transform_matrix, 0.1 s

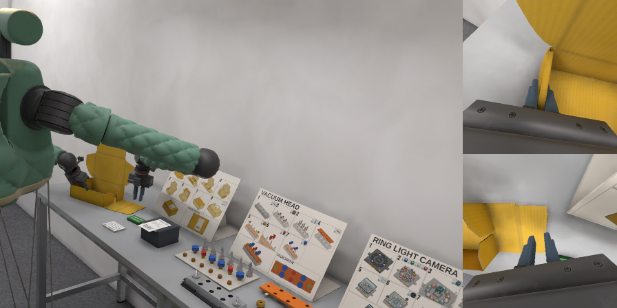R 656 -161 915, 0 10 -99, 21 -97 -10, 18. L 671 185 876, 59 0 -80, -1 -100 0, 9. Base. Camera -1049 -1395 1704, 88 40 -25, 43 -89 11
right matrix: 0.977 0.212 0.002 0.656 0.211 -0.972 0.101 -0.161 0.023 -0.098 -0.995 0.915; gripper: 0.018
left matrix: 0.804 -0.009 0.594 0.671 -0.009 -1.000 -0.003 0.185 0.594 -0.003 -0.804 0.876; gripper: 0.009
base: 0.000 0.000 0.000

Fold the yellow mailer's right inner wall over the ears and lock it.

right matrix: 1.000 0.006 0.002 0.672 0.006 -0.995 0.101 -0.174 0.002 -0.101 -0.995 0.895; gripper: 0.017
left matrix: 0.787 -0.004 0.617 0.671 -0.003 -1.000 -0.002 0.184 0.617 0.000 -0.787 0.872; gripper: 0.000
